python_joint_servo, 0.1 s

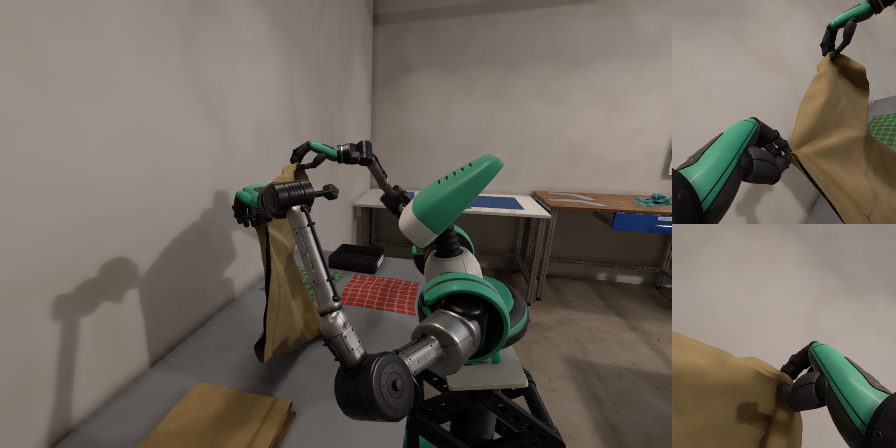R joints 137 51 -69 107 58 -69 51, 550 -134 554, 77 13 -62, 61 12 78, 0, tips 14 44 122, 19 59 126, 4 59 126, -13 52 121, -28 53 109. L joints 103 59 -33 96 101 -73 -1, 528 216 472, 42 -41 -81, -58 56 -59, 0, tips 16 -50 121, 22 -61 126, 5 -48 123, -12 -50 122, -27 -52 109. Torso joints 162. Base. Camera 208 884 681, 20 -94 -29, -98 -20 -1
right.servo_j([2.382, 0.884, -1.196, 1.866, 1.010, -1.209, 0.891])
right.gripper.move(0.000)
right.move_thumb(0.014, 0.044, 0.122)
right.move_index(0.019, 0.059, 0.126)
right.move_middle(0.004, 0.059, 0.126)
right.move_ring(-0.013, 0.052, 0.121)
right.move_little(-0.028, 0.053, 0.109)
left.servo_j([1.800, 1.030, -0.582, 1.678, 1.766, -1.271, -0.026])
left.gripper.move(0.000)
left.move_thumb(0.016, -0.050, 0.121)
left.move_index(0.022, -0.061, 0.126)
left.move_middle(0.005, -0.048, 0.123)
left.move_ring(-0.012, -0.050, 0.122)
left.move_little(-0.027, -0.052, 0.109)
torso.move(0.162)
base.move(0.000, 0.000, 0.000)

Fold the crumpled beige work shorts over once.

right.servo_j([2.420, 0.853, -1.180, 1.834, 0.940, -1.240, 0.917])
right.move_thumb(0.019, 0.069, 0.108)
right.move_index(0.020, 0.040, 0.117)
right.move_middle(0.004, 0.048, 0.121)
left.servo_j([1.851, 0.973, -0.579, 1.605, 1.747, -1.276, -0.050])
left.move_thumb(0.019, -0.071, 0.108)
left.move_index(0.020, -0.040, 0.118)
left.move_middle(0.005, -0.045, 0.121)
